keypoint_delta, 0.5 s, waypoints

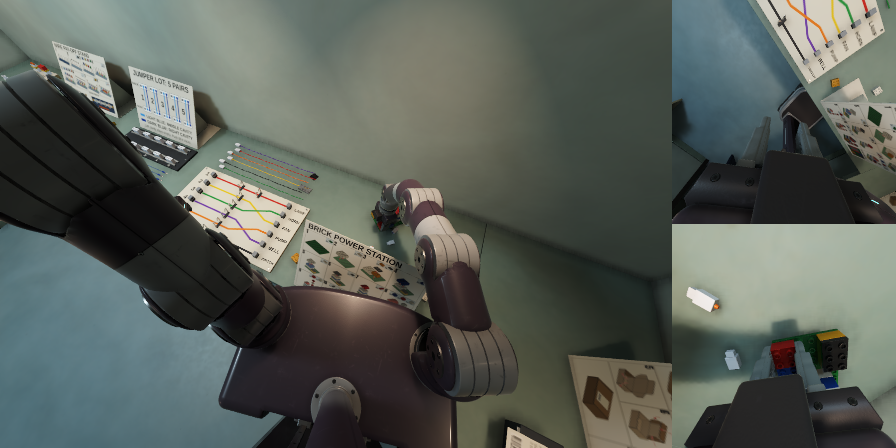R 198 898 515, 0 100 1, -34 -1 94, 30. L -362 527 267, 0 100 0, 95 0 30, 38. Base. Head 12 60. Camera 927, 0 87 50, 100 0 0

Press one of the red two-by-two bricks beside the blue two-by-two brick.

R500510500490499528511500471 L499500501 B500500500
